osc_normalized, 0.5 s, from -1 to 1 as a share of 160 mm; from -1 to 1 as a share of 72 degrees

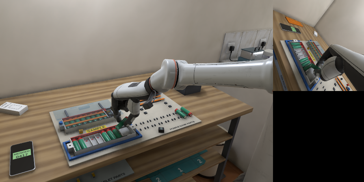R 453 251 894, 19 5 -98, 69 70 17, 2, tips 22 51 177, 22 84 177, 10 64 89, -14 61 80, -31 59 72. Base. Camera -213 385 1360, 86 -23 -45, -24 -97 4

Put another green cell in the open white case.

[-0.101, 0.334, 0.007, 0.026, -0.030, 0.363, 1.00, 0.000, 0.000, 0.000, 0.000, 0.000, 0.000, 0.000, 0.000, 0.000, 0.000, 0.000, 0.000, 0.000, 0.000, 0.000, 0.000, 0.000, 0.000]
